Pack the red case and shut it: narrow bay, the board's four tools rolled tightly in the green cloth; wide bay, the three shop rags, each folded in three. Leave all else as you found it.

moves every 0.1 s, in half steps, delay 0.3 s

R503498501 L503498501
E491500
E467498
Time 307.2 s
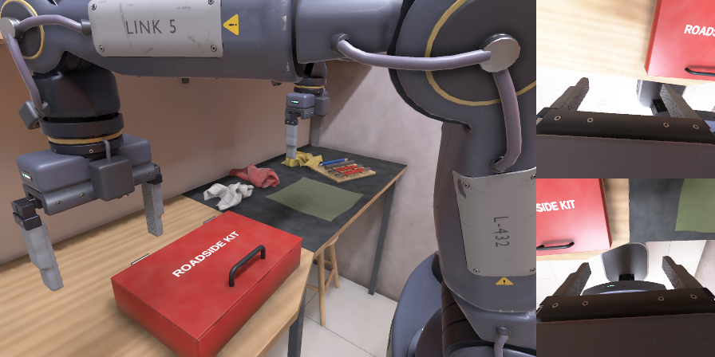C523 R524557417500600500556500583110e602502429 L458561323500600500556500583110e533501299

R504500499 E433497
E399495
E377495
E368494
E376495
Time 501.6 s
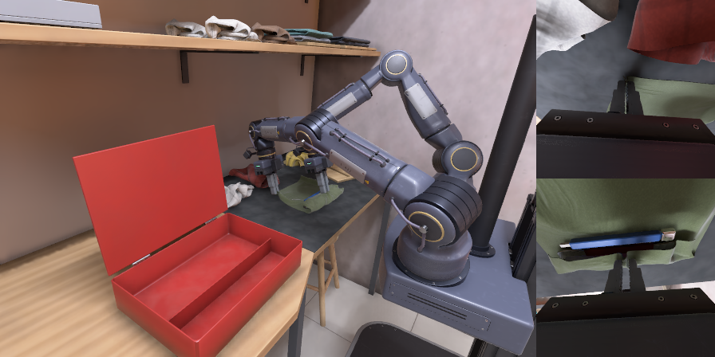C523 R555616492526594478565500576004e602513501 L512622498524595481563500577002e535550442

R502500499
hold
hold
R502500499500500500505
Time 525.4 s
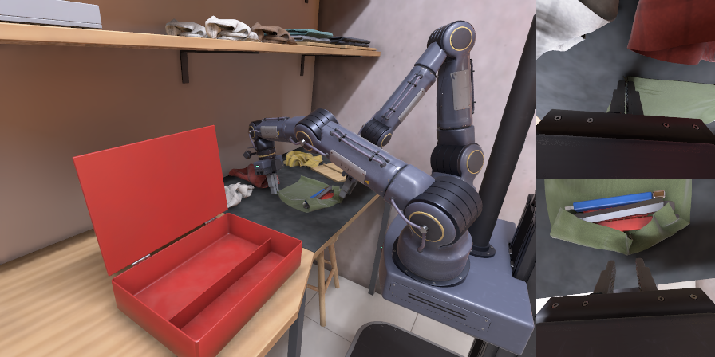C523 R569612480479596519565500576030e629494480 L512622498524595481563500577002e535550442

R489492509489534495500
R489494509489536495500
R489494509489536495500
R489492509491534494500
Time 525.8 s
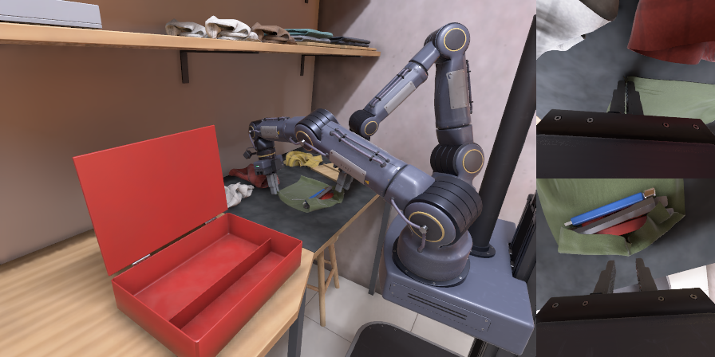C523 R566609482487599511580504560030e628495484 L512622498524595481563500577002e535550442

R489492509491534494500
R488494508492534496500
R487496509493534497500
R487496509495534496500
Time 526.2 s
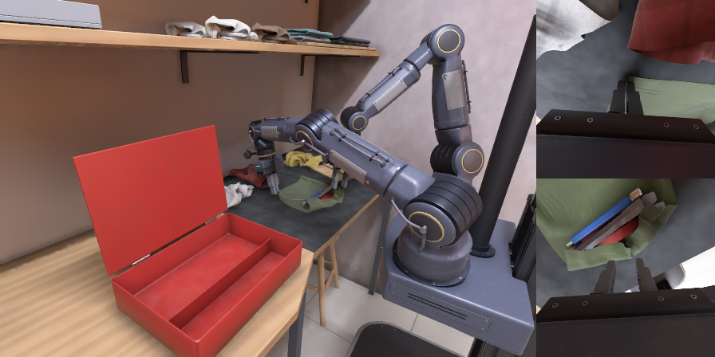C523 R564608484493600506593504538030e626496485 L512622498524595481563500577002e535550442

R488496508495536496500
R487498509498536497500
R488500508498534497500
R486500507499536498500
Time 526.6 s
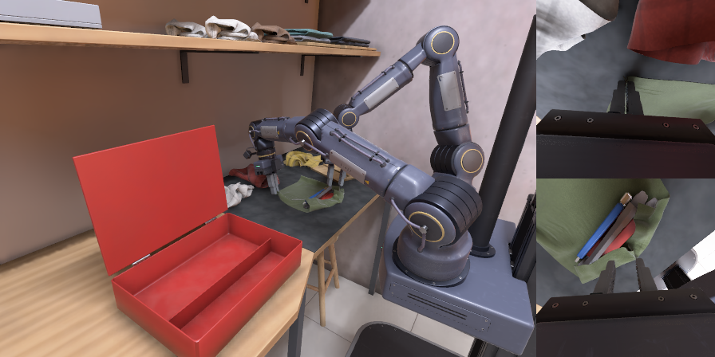C523 R561607487497600502599502514030e622497485 L512622498524595481563500577002e535550442

R486500507500536500500
R486502507500536500500
R487504509500536500500
R487502509500536500500
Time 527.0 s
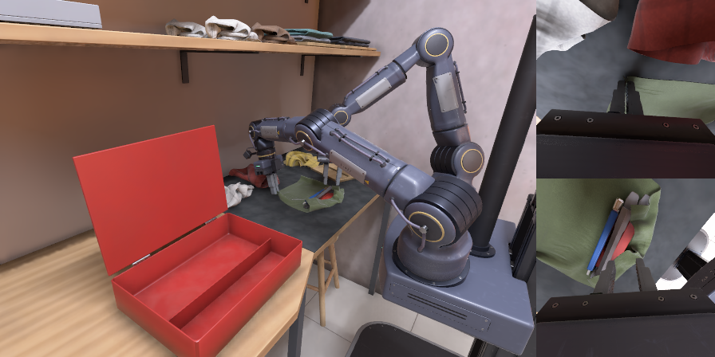C523 R558607489500600500599500487030e619498484 L512622498524595481563500577002e535550442

R486502507500536500500
R486502507501536502500
R486504507501536502500
R486502507500532500500
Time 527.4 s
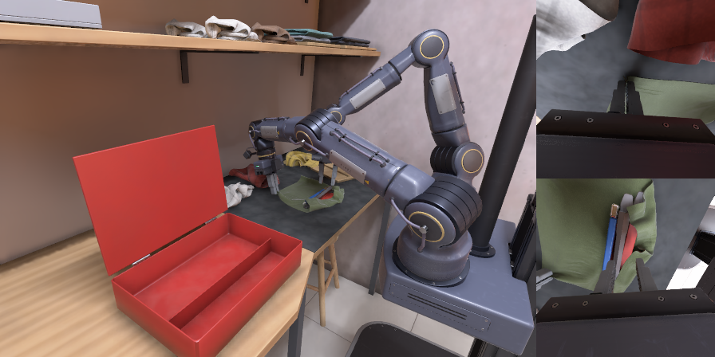C523 R555608490500600500593500464030e615499482 L512622498524595481563500577002e535550442

R491500504500520500500
R498500501
hold
hold
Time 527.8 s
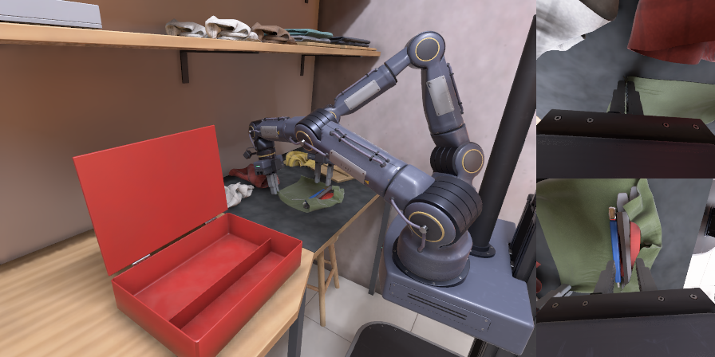C523 R552609492500600500580500439030e612500480 L512622498524595481563500577002e535550442

R507496507 L501498497500500500510
R514494517 L499498496500500500506
R517494522500498500500 L498498494
R518494519499494498500 L498498494500500500509
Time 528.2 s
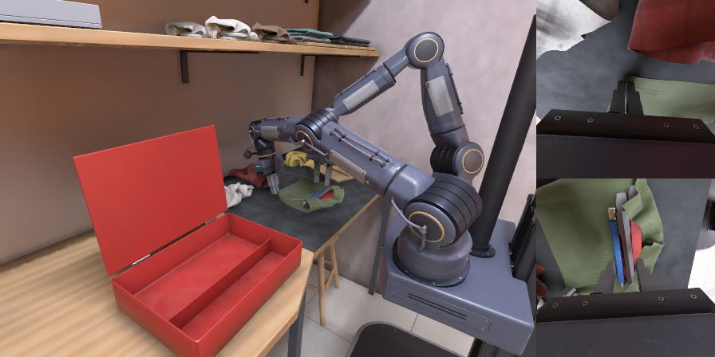C523 R551609493500600500577500437030e611501480 L512622498524595481563499577002e535550442

R516496516499486498500
R512496514498478497500 L499500496500500500508
R511498512496470498500 L497498492
R511498509495466496503 L495496489500500500511
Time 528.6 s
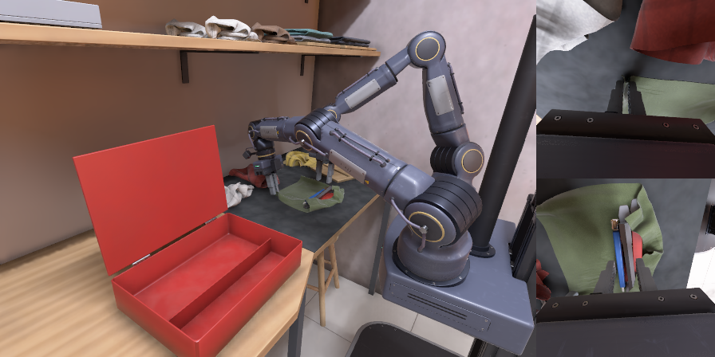C523 R554608497500600500579499438030e614500482 L511622497524595481563499577007e535550441

R510500508495464496500 L494496484
R509498506495464496504 L492496484500500500503
R510498508495464496500 L491494482
R508498509493464497500 L492492484501500502503
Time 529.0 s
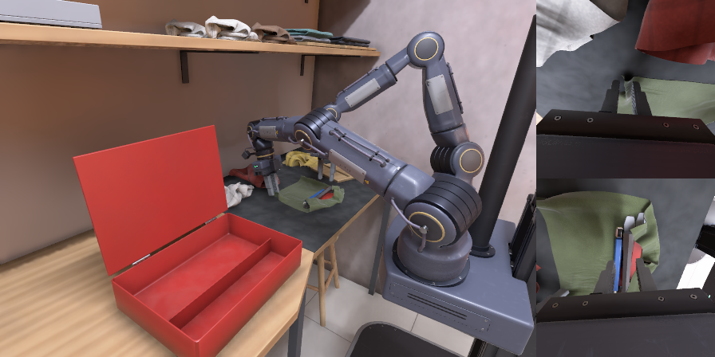C523 R556608500503600497589496455030e615500486 L510621496524595481563499577018e534549440

R508500509493464497500 L492490484
R510500508494464499500 L493488483500500500505
R510500508494464499500 L498474482
R510498508493464497504 L505462482500500500505
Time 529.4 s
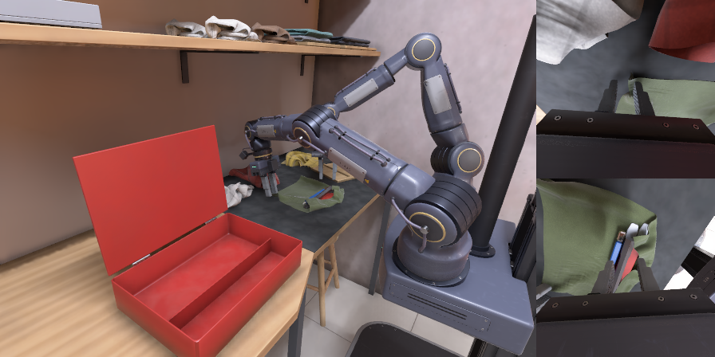C523 R558607501506600495598493480034e615501490 L508621493524595481563499577024e533547438

R510498508493464497500 L509456482
R510498508492466498505 L517462482
R510500508492464498500 L529472478
R510500508492464498506 L540484478501500502504
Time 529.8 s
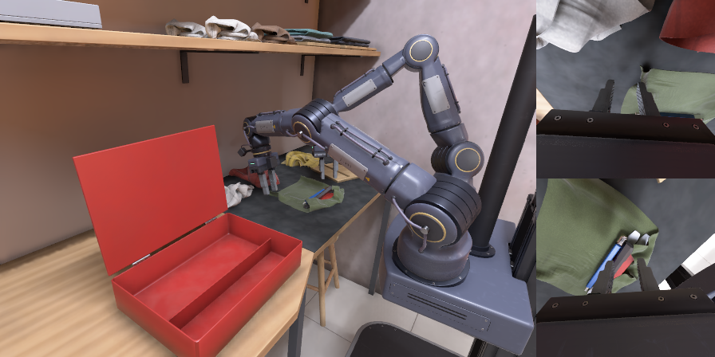C523 R560608503510599492599491507034e615502493 L508616489524595481563499577034e533542434

R508500509493464500500 L547488476
R508498509491466501500 L548490475501500502500
R510498508490466499500 L551492475501500502500
R510498508490464499500 L551492475502500503504
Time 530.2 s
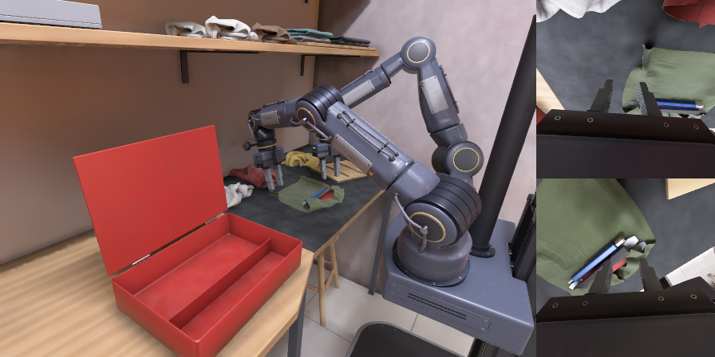C523 R562608505513599489594491533040e616503497 L513610485523595481563500577038e534533429

R510498508491464501503 L549492477
R508498509491466501500 L551492475501500502500
R510498508491466501500 L551494475501500502500
R509500506490468499500 L547494476
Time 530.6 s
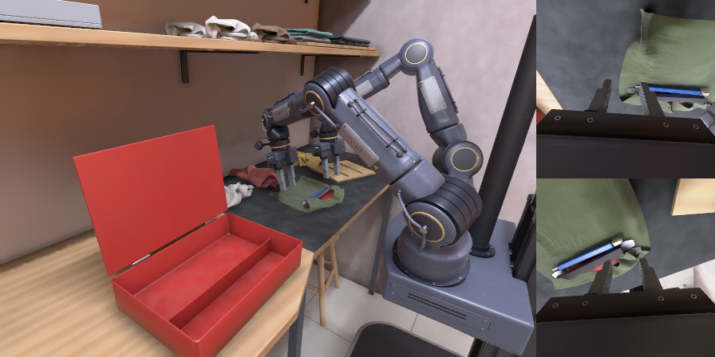C523 R563608507517598486582494556040e616505500 L523609480521596483563500577042e538524423

R507500503493480500500 L530496484501500502500
R503500501 L511498495500500500503
R500498500 L502498499
hold
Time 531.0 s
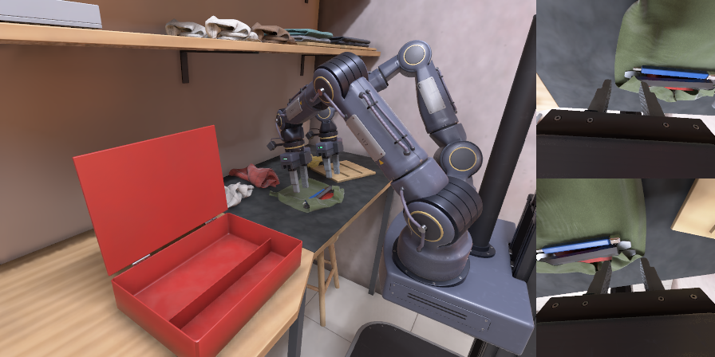C523 R565607509520597484566499575043e616506503 L533608476520597483563500577042e542517418

L501498497
hold
hold
R502498499500498500500
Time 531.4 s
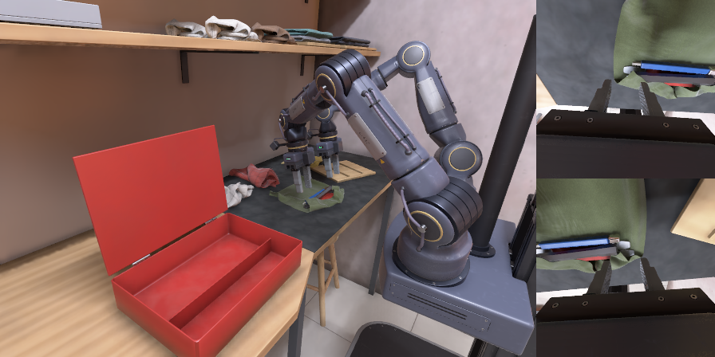C523 R565608510520597483564500577043e616506504 L534608475520597483563500577043e542516417

hold
hold
R494500494501486504500 L499498488505500504497
R487500492499472510497 L497496478507500507496
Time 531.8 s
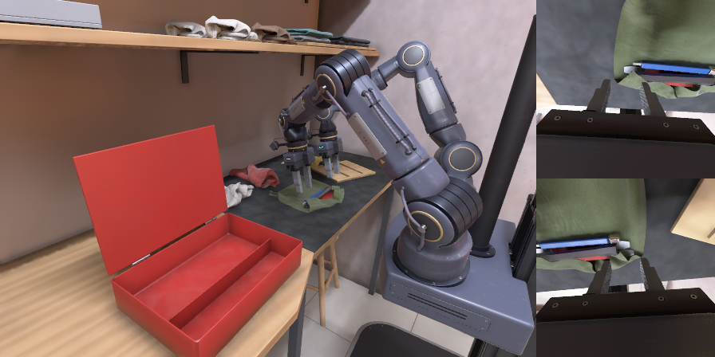C523 R565608510520596483563500578043e616506504 L534607475520597483563500577045e542516417

R485500488499466513500 L495494472508500509500
R486500490499466513500 L495494475507500510500
R484500491501466512500 L495494475507500510500
R484500491501464512496 L495494475508500509496
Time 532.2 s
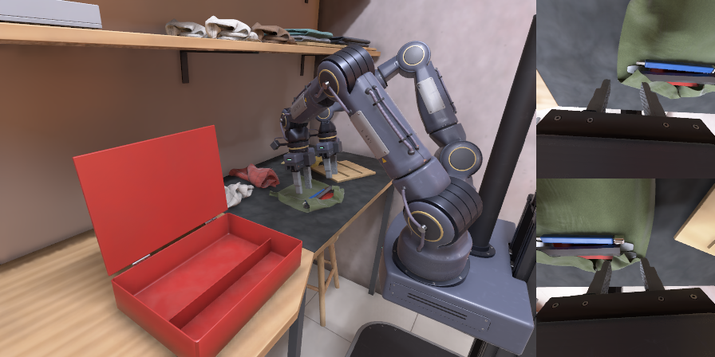C523 R563608509518597486552503585043e616506504 L534607472517598487563500577042e543514414

R483500490501464512500 L495494472508500509500
R484500491502466511500 L495494472507500510500
R484500491502464511500 L494494473507500510500e507486467
R486500490502466511497 L495496475508500509497
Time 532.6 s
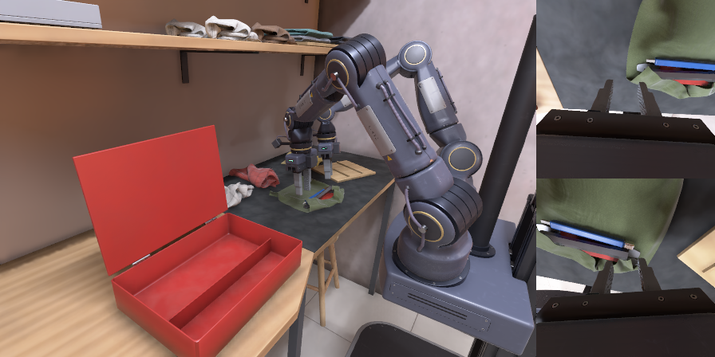C523 R560608507513599489529507595037e617506504 L533606467510599492563499577037e545509407

R486500490502464511500 L495496475508500509500
R484500491504466509500 L497494478507500510500
R484500491504464509500 L497496485
R483500490506464508496
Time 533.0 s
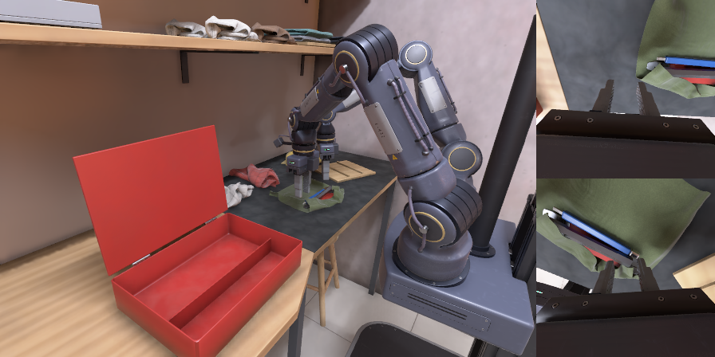C523 R556608505508599493503506600034e617506504 L531606462503600498563500577034e547506400

R486502490504466507500
R485504488503464505500 L502498499
R488506489502464503500
R487506487502464503500
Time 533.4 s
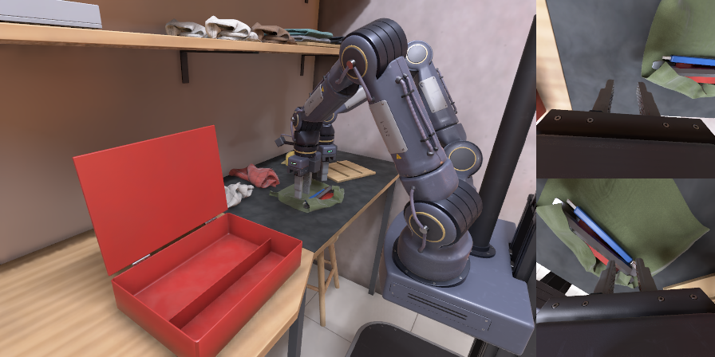C523 R553609503503600498477502597030e617506504 L531605459500600500563500577034e549504396

R487510485501464502500
R487512485501464502497
R487512485499464503500
R487512485498464501500
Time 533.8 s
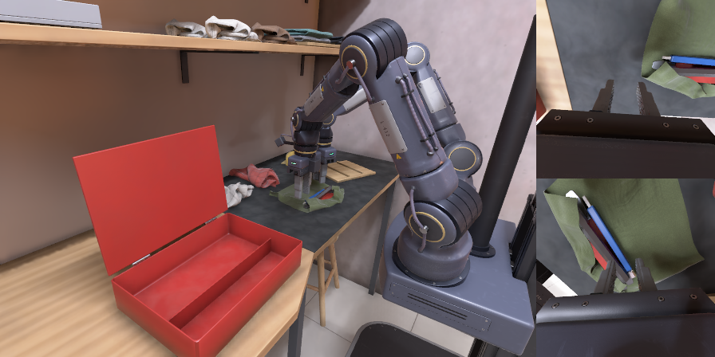C523 R550610501501600500453500588030e615508505 L531605459500600500563500577034e549504396

R489512483500466500500
R491512487500470500500
R493514490500478500500
R497514495500488500500
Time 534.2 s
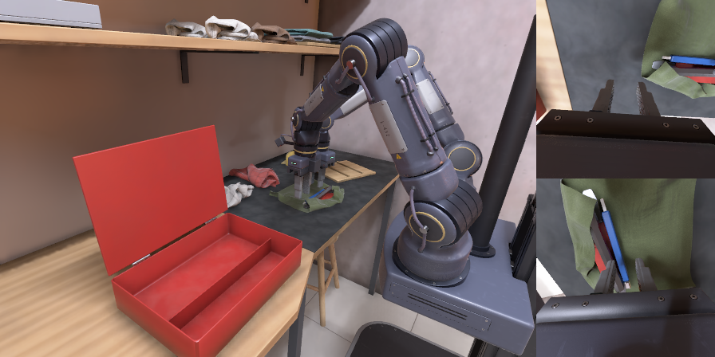C523 R547613498500600500431500572027e612510506 L531605459500600500563500577034e549504396

R501516497500494500500
R502516499
R502518499
R502516499
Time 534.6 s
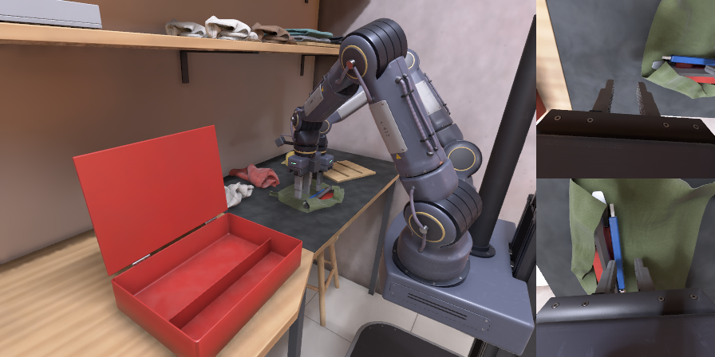C523 R545616496500600500422500563027e609512507 L531605459500600500563500577034e549504396

R502510499
hold
hold
R502498499
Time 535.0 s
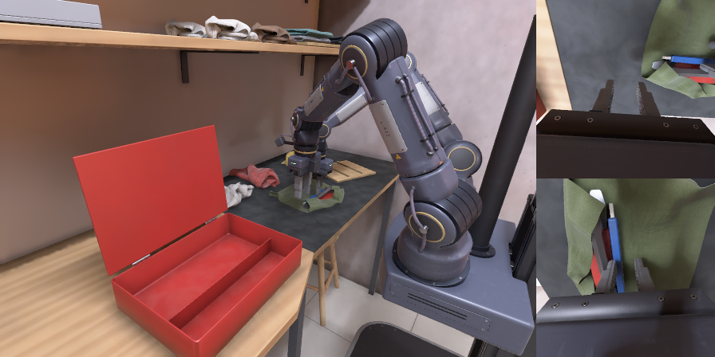C523 R545620496500600500421501562027e607513507 L531605459500600500563500577034e549504396

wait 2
R503498498
R507498496
R508498494
R507500493
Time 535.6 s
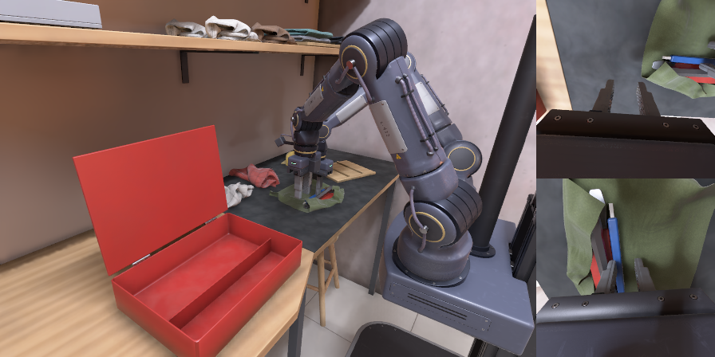C523 R545620496500600500421500562027e607514507 L531605459500600500563500577034e549504396

R507500493
R508500494
R508500494
R508500494
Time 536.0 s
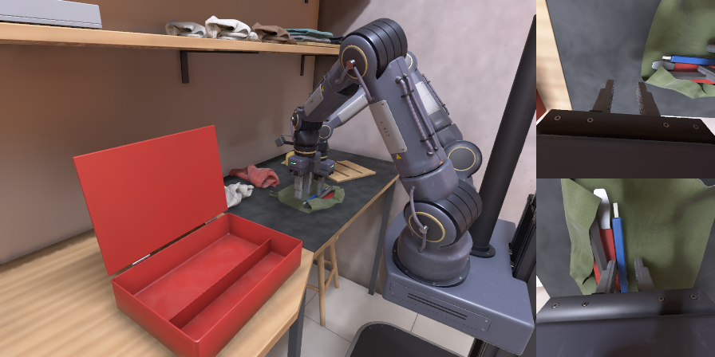C523 R547620495500600500421500562027e607513507 L531605459500600500563500577034e549504396

R508500494
R507502496
hold
hold
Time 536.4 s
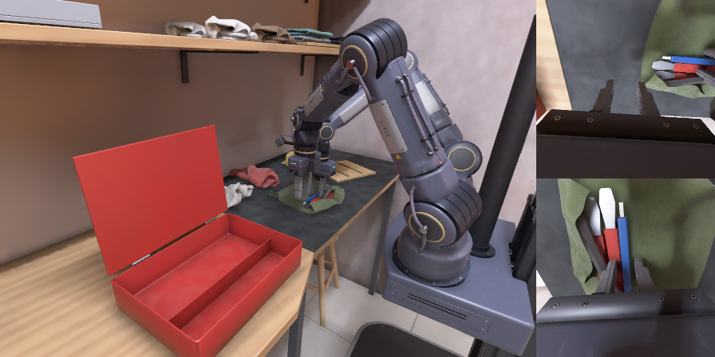C523 R548620494500600500421500562027e608513507 L531605459500600500563500577034e549504396

R502498499
hold
hold
hold
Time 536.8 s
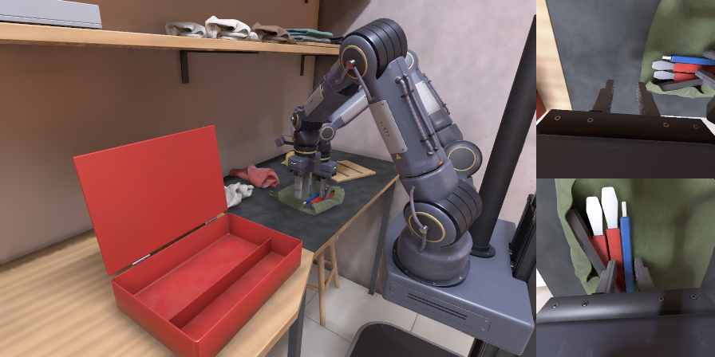C523 R549621494500600500422500562027e608512507 L531605459500600500563500577034e549504396

R500486500
R502476499
R506476494501492502500
R514486488500482500500
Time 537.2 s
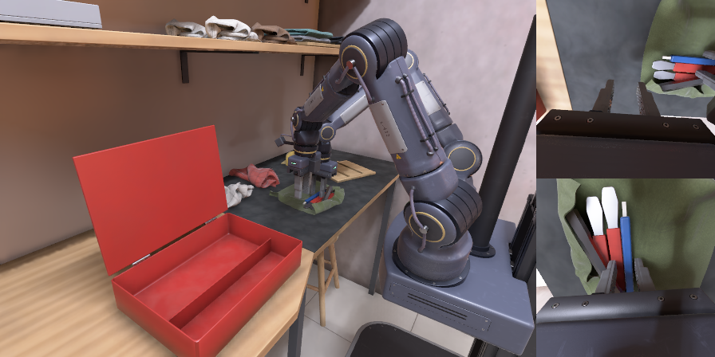C523 R549620494500600500421501562027e608512507 L531605459500600500563500577034e549504396

R522492483500474500500
R526498478500470500500
R528502477500470500500
R524504482500474500500
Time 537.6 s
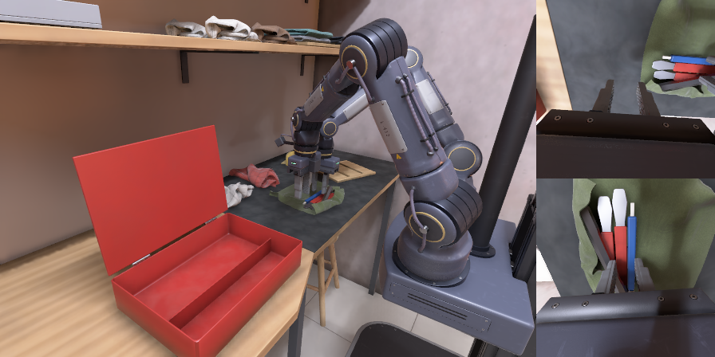C523 R550616492500600500417500555027e611510506 L531605459500600500563500577034e549504396

R514508488500484500500
R506514494
R502518499
R503518501
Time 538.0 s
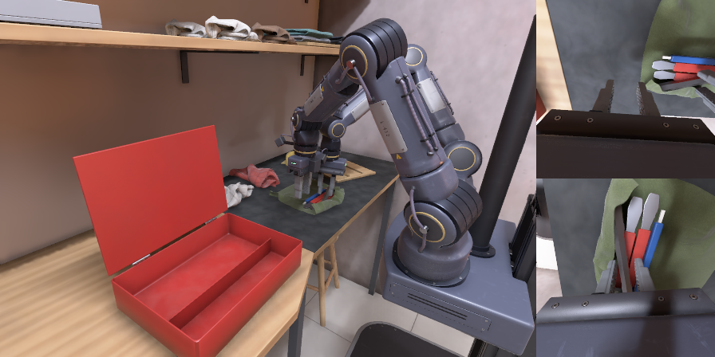C523 R555617488500600500407500537027e613509506 L531605459500600500563500577034e549504396

R502510499
hold
hold
R502500499500500500497
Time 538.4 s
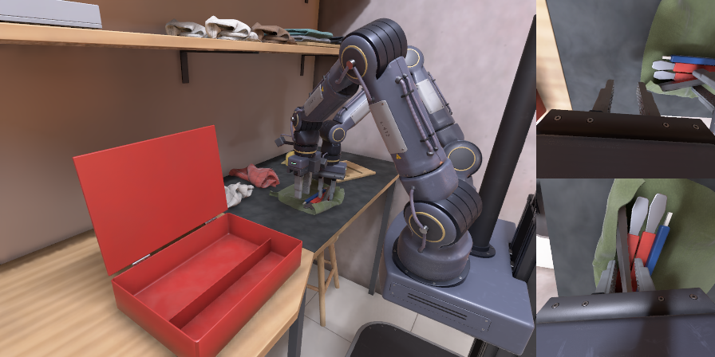C523 R555621488500600500407500536027e612510507 L531605459500600500563500577034e549504396

hold
hold
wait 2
R502498499
R502498499500500500497
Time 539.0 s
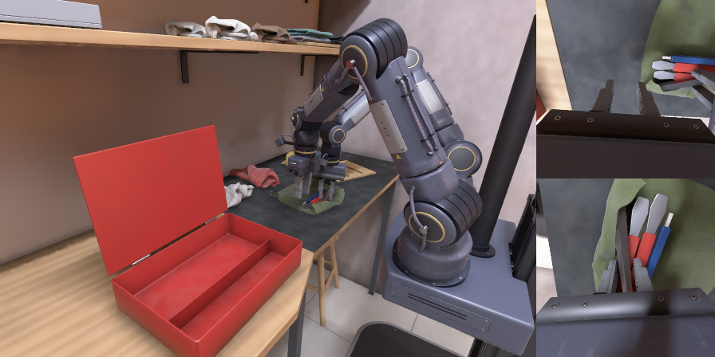C523 R555621488500600500407500536024e611511507 L531605459500600500563500577034e549504396

hold
R502498499500500500497
hold
R502498499500500500497
hold
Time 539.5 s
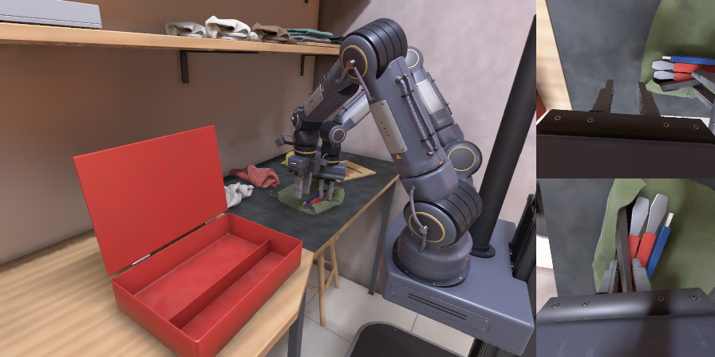C523 R555621488500600500407500536021e611511507 L531605459500600500563500577034e549504396

R502500499501500502497
hold
R502498499500500500500
hold
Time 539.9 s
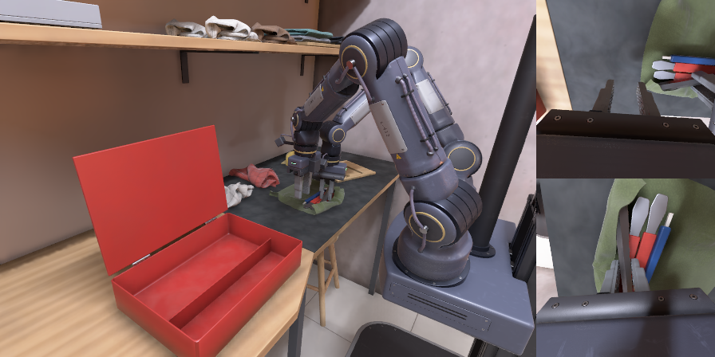C523 R555621488500600500407500536017e611511507 L531605459500600500563500577034e549504396

hold
hold
hold
hold
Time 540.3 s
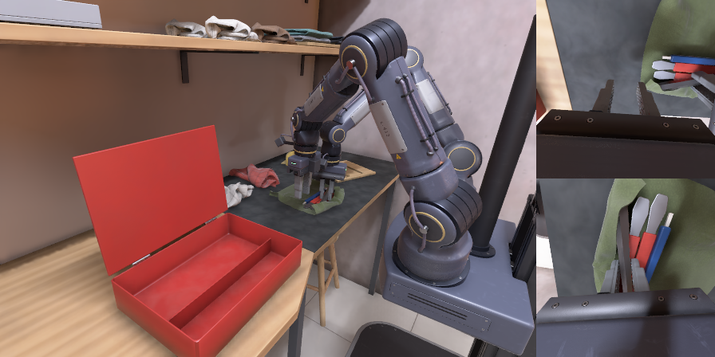C523 R555621488500600500407500536017e611510507 L531605459500600500563500577034e549504396

R500498500500502500500
R500496500500506500500
R502496499500512500500
R501498497500516500500
R501498497500516500500
R499498498500516500500
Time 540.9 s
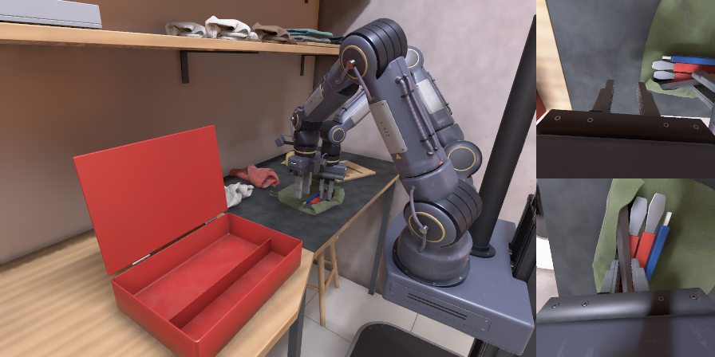C523 R555621488500600500408500539017e611510507 L531605459500600500563500577034e549504396

R501498497501518502500
R501498497500518500500
R502498499500516500500
R500500500500516500500
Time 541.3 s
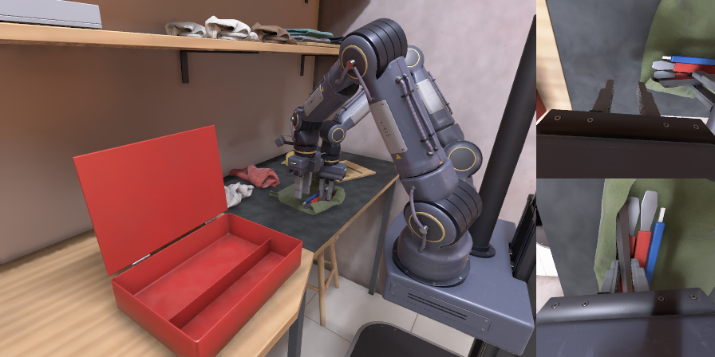C523 R555621488500600500413500550017e611510506 L531605459500600500563500577034e549504396

R502500499500514500500
R501500497500508500500
R501500497500504500500
R502500499
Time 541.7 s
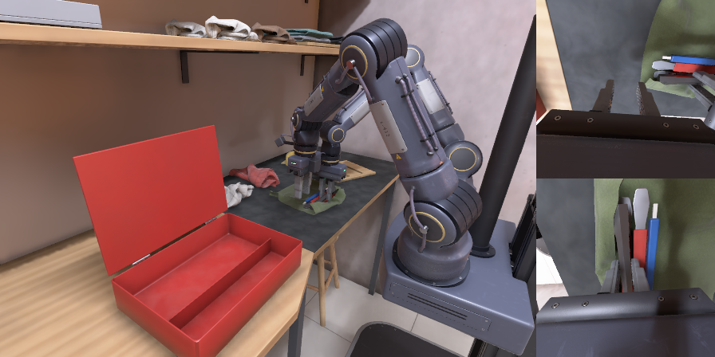C523 R555621488500600500420500560017e611509504 L531605459500600500563500577034e549504396

hold
hold
hold
hold
hold
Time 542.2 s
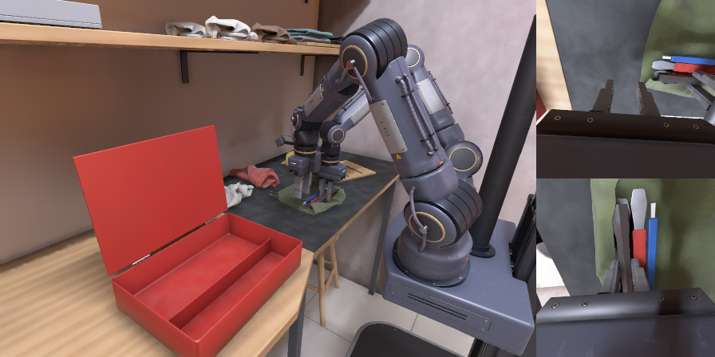C523 R555621487500600499422500562017e610509504 L531605459500600500563500577034e549504396

R503500501
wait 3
R502500499500500500496
R502500499500500500509
R502500499500500500510
R502500499503500501506
hold
R502500499500500500500
R500494500
R500482500
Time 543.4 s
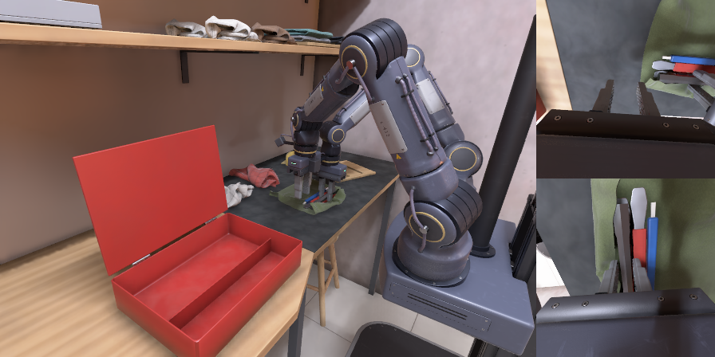C523 R555621487500600500422500562027e610509504 L531605459500600500563500577034e549504396

R498474501
R496474505
R487482513
R477492523
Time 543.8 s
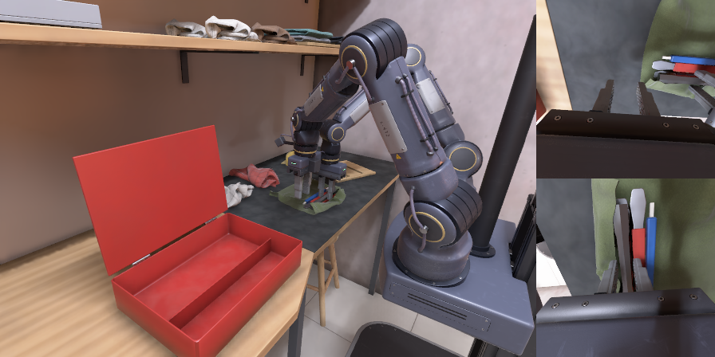C523 R555619488500600500422500562023e611509504 L531605459500600500563500577034e549504396

R472500526
R473502525
R482506519
R491512508
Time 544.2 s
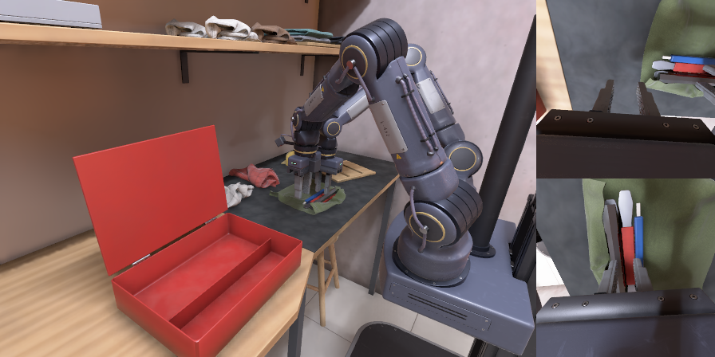C523 R551616491500600500422500562023e612509505 L531605459500600500563500577034e549504396

R498516501
R502518499
R500514500
R497510502
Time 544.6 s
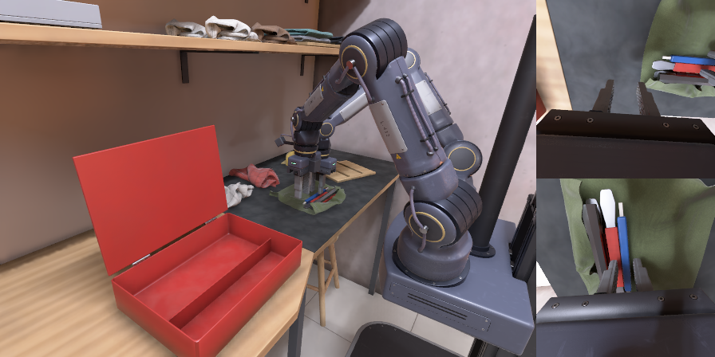C523 R548618494500600500422500562023e609512506 L531605459500600500563500577034e549504396

R495504503
R494502506
R493500507
R493498507
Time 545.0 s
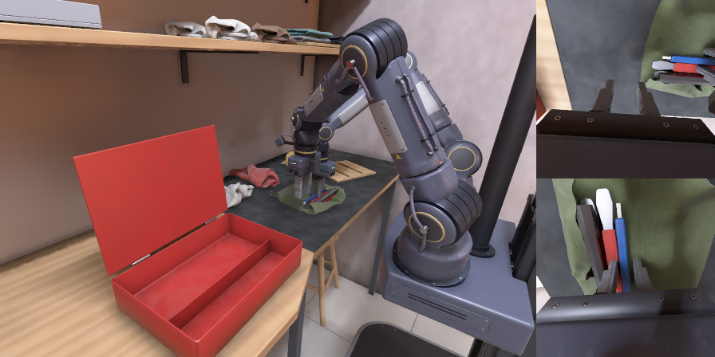C523 R547621495500600500422500562023e607513507 L531605459500600500563500577034e549504396

R493500504
R495502503
R498506501
R501508502
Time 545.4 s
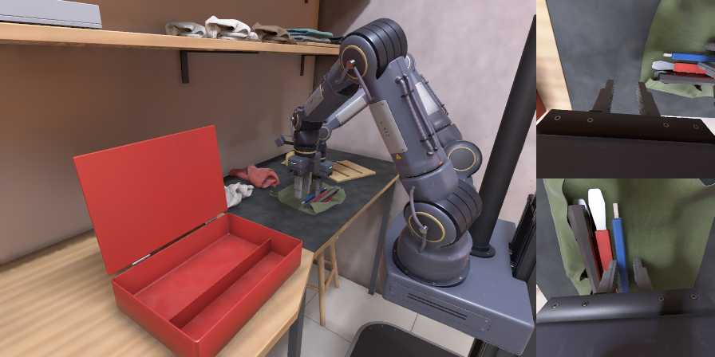C523 R545621496500600500422500562023e606514507 L531605459500600500563500577034e549504396

R503508501
R502502499
hold
R502500499500500500497
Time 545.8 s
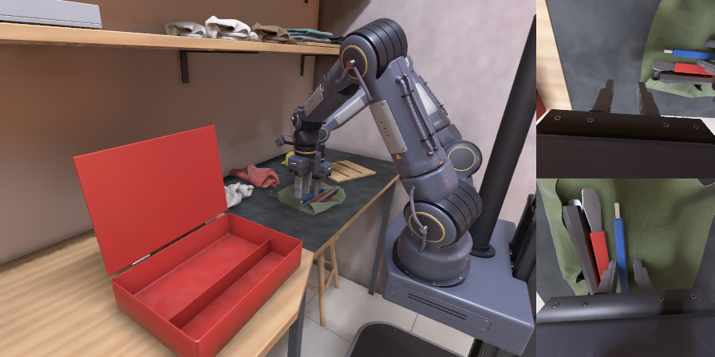C523 R545623497500600500422500562023e605515507 L531605459500600500563500577034e549504396

hold
hold
R502498499
hold
hold
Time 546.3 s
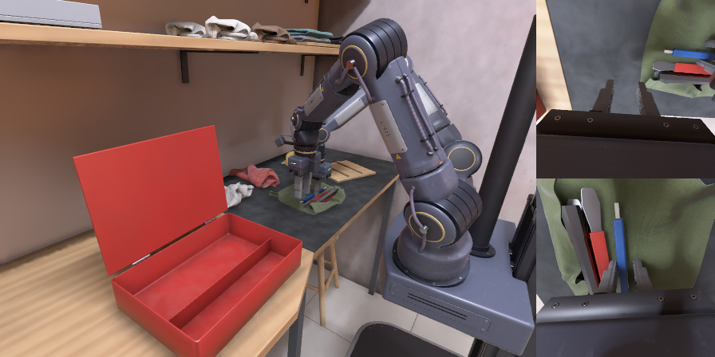C523 R545623497500600500422500563023e605515507 L531605459500600500563500577034e549504396

R502498499500500500497
hold
R502498499501500502497
hold
